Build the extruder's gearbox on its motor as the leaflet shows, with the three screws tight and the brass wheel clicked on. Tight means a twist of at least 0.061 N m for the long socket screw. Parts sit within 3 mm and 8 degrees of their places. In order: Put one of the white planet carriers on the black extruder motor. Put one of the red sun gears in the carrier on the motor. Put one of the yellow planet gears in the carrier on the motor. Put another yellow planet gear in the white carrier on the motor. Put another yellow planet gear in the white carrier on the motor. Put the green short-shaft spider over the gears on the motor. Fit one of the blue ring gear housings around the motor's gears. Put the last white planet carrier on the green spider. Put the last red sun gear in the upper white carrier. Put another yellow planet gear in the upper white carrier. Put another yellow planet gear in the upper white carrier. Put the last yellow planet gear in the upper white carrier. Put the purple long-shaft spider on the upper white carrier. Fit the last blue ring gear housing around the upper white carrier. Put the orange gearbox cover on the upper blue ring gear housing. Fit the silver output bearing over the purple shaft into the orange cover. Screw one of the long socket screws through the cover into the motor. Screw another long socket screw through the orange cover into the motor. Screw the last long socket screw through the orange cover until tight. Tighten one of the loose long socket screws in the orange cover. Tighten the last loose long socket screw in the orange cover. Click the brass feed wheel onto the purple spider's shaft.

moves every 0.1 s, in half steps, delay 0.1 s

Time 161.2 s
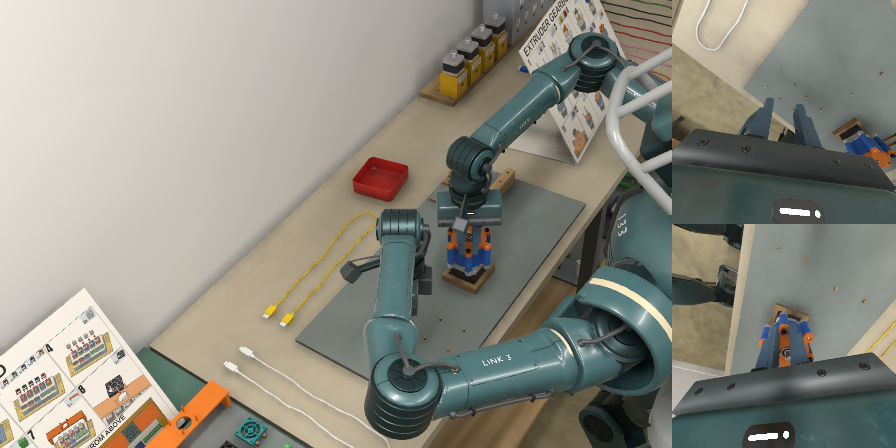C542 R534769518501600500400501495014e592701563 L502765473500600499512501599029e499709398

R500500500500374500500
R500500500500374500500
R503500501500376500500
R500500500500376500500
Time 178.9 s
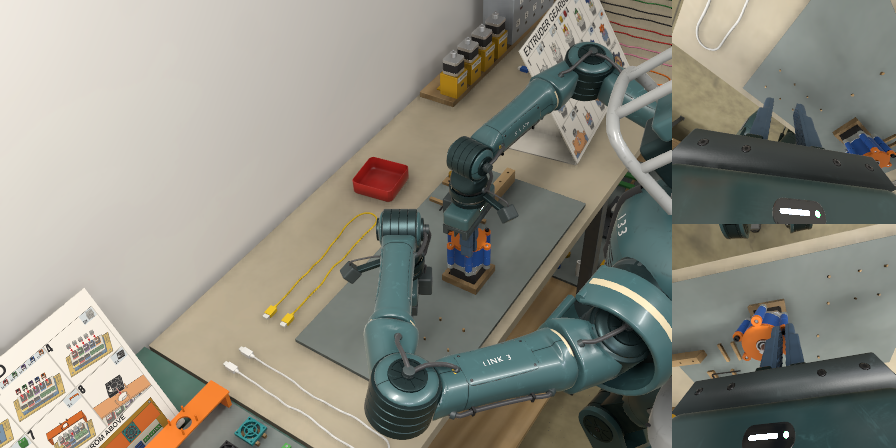C542 R534769518501600500436500423006e592707565 L502765473500600499512501599029e499709398

R498500501501576502500
R500500500501530502500
R500500500500506500500
hold
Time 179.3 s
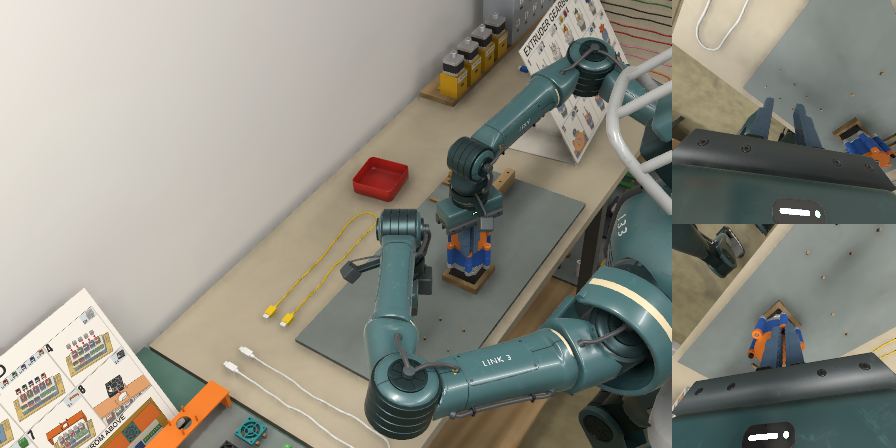C542 R534769518500600500409501458006e592704564 L502765473500600499512501599029e499709398

R499500498500506500500
R497500499500538500500
R497500499500568500500
R498500501500556500500
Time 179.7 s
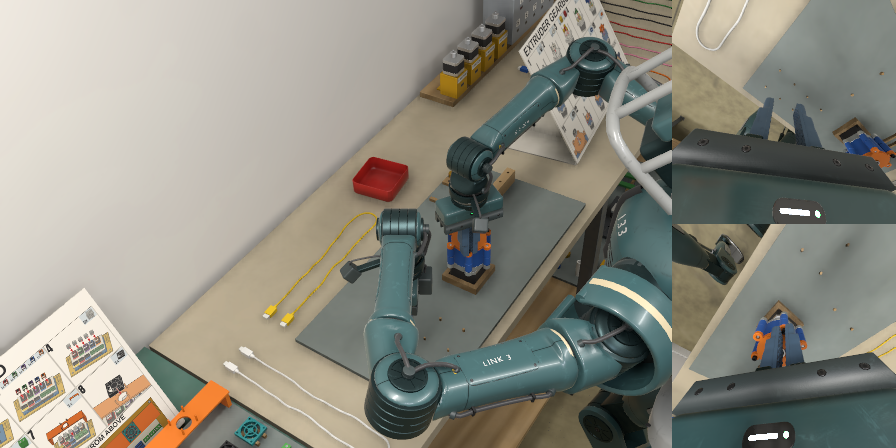C542 R534769518501600500403501474006e592704564 L502765473500600499512501599029e499709398

R498500501500524500500
hold
hold
hold
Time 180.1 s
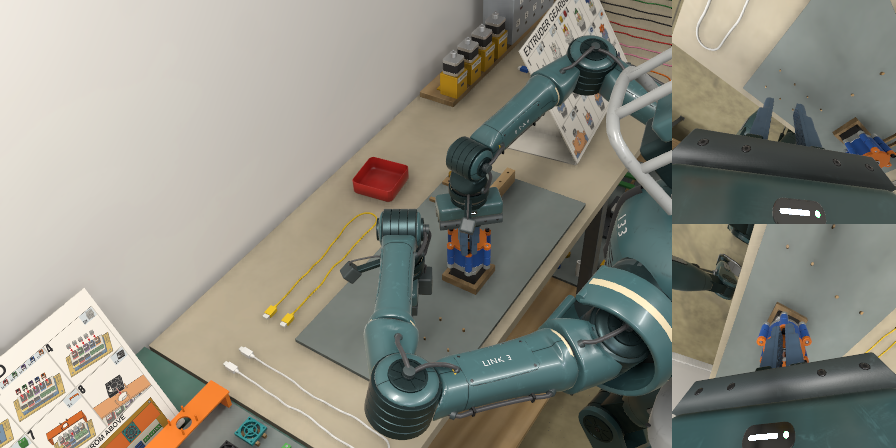C542 R534769518501600500400501492006e592703564 L502765473500600499512501599029e499709398

R497500499500540500500
R498500501500572500500
R498500501501558502500
R498500501501524502500
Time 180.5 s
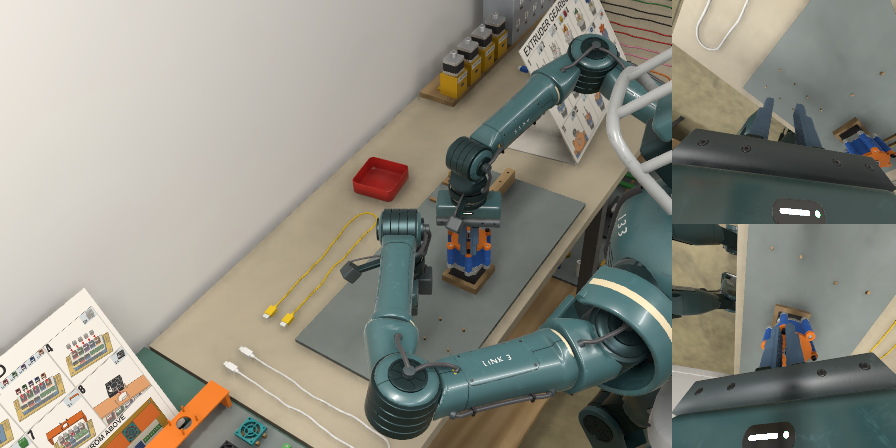C542 R534769518501600500402501522007e592702563 L502765473500600499512501599029e499709398

hold
hold
hold
R497500499500500500500
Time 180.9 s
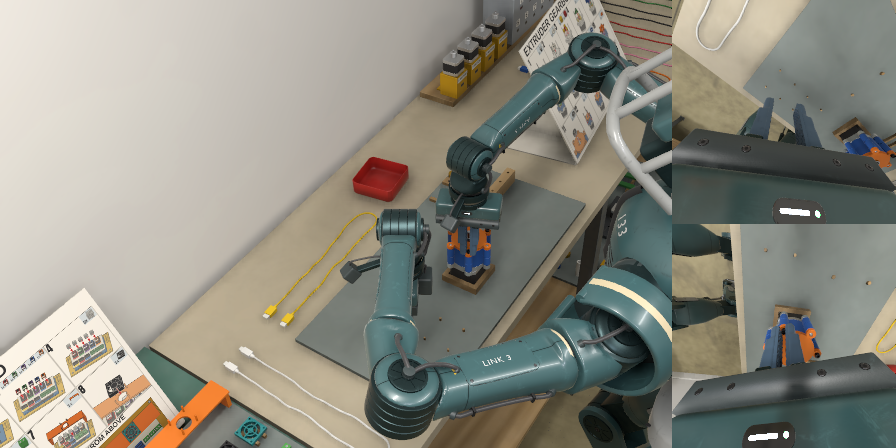C542 R534769518501600500404501527007e592701563 L502765473500600499512501599029e499709398

R497500499500500500510
R498500501500500500508
R500502500
hold
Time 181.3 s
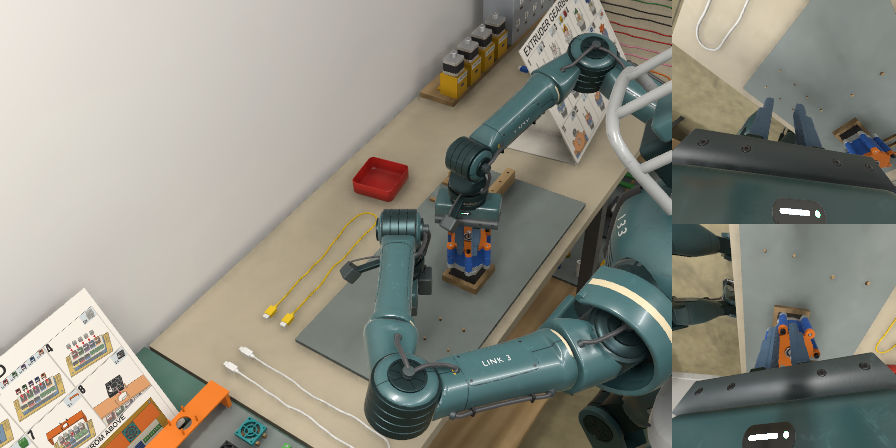C542 R534769518501600500404501527015e592701563 L502765473500600499512501599029e499709398

R502498499500498500500
R500486500500484500500
R499472503500466500500
R497472508500444500500
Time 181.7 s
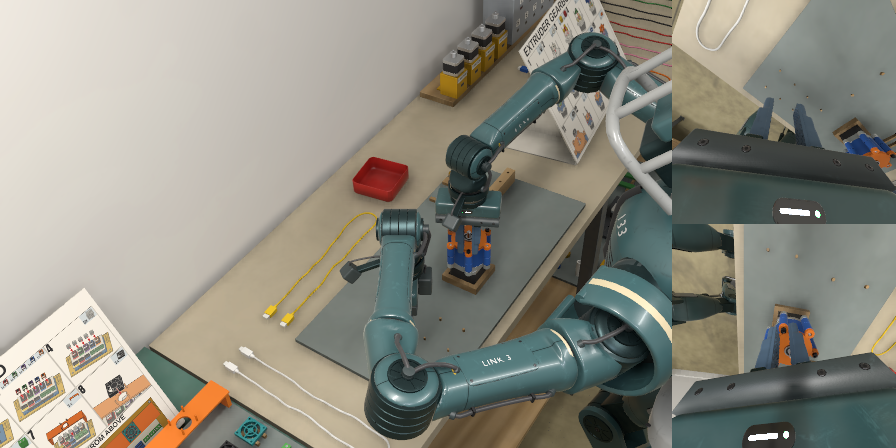C542 R534767518501600500402501519015e592701563 L502765473500600499512501599029e499709398

R498482510500426500500
R498490510500416500500
R496494510500416500500
R496494510500416500500
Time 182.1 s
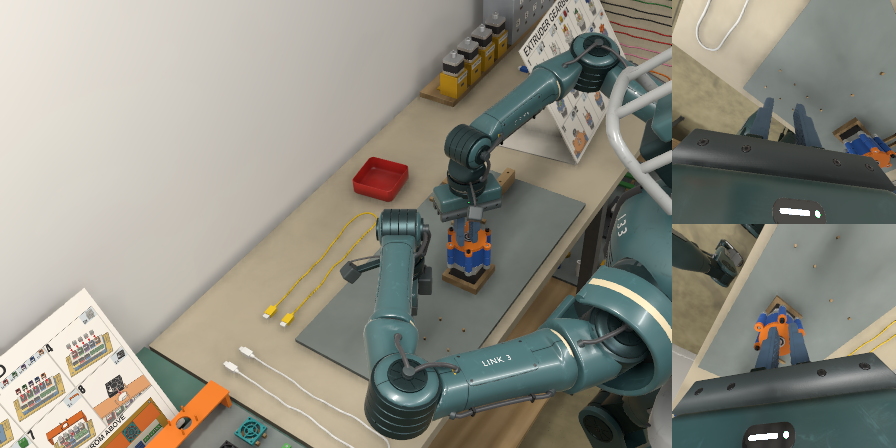C542 R533763520500600500406500467015e593702564 L502765473500600499512501599029e499709398

R497498508499414498500
R498498510500408500500
R496498510500400500500
R495498513500394500500
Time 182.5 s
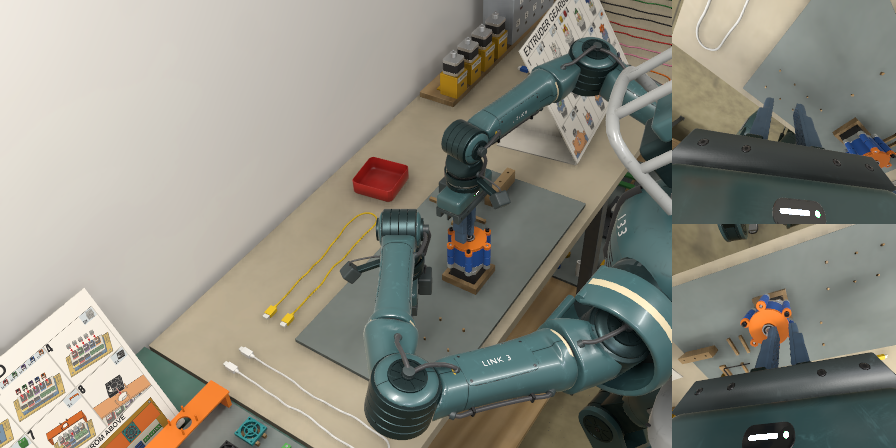C542 R533763522500600500445500417015e593705566 L502765473500600499512501599029e499709398

R495498513500388500500
R495498513500384500500
R495498513500384500500
R494500516500384500500
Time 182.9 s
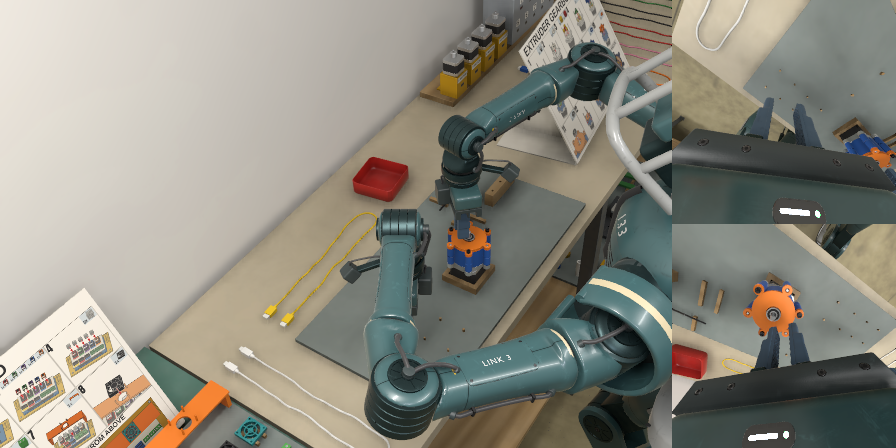C542 R532762524501600500522500402015e593708567 L502765473500600499512501599029e499709398

R494500516500384500500
R495500513499384498500
R494498511500384500500
R494498511500384500500
